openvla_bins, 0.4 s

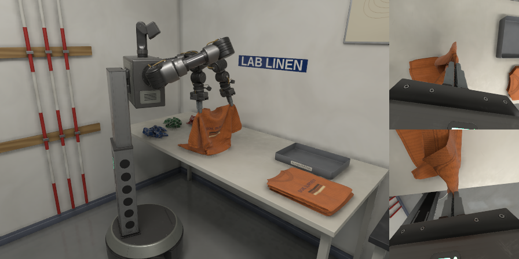R 32 -116 1688, 5 96 26, 77 13 -62, 3. L 256 -177 1872, 34 84 41, 51 20 -84, 4. Base. Camera 736, 1 -95 -32

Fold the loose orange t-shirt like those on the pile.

128 122 145 129 118 123 2 118 119 154 128 117 124 2 128 128 116
